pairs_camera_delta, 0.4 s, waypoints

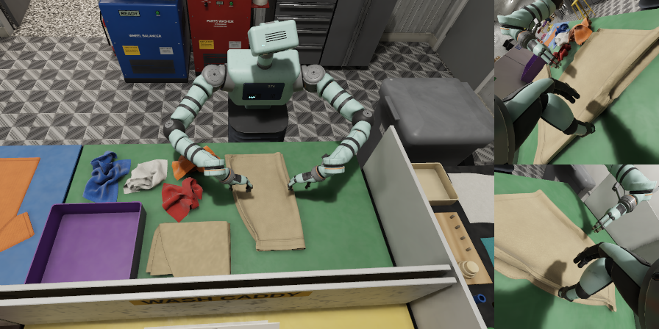R -33 101 1242, -5 58 81, 100 -2 8, 53, tips 13 7 105, 18 72 105, 4 72 105. L 220 95 1261, -5 58 82, 100 -2 7, 53, tips 13 -6 104, 18 -72 105, 4 -72 105. Base. Camera 1953, 5 -58 -81

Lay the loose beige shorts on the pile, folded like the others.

R: position x=+1 y=+23 z=+40 rotation rx=+0.4 ry=+4.1 rz=-3.0 grip=-1 thumb thumb_x=+0 thumb_y=+0 thumb_z=+0 index index_x=+0 index_y=+1 index_z=+0 middle middle_x=+0 middle_y=+0 middle_z=+0 | L: position x=-22 y=+23 z=+37 rotation rx=-0.3 ry=-4.0 rz=+2.8 grip=+1 thumb thumb_x=+0 thumb_y=+1 thumb_z=+0 index index_x=+0 index_y=-1 index_z=+0 middle middle_x=+0 middle_y=+1 middle_z=+0 | base forward=+0 left=+0 turn_left=+0.0
